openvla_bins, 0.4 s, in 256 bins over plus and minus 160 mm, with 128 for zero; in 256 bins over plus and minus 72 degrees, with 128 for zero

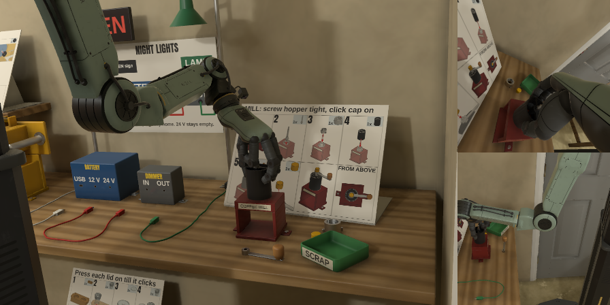R 69 47 1154, 8 97 25, 67 13 -73, 51, tips 20 21 148, 30 90 150, 8 90 150, -13 48 76. Camera 494, -8 -96 -25

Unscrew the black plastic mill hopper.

128 127 128 126 97 120 79 127 127 129 128 127 128 127 127 128 128 128 124
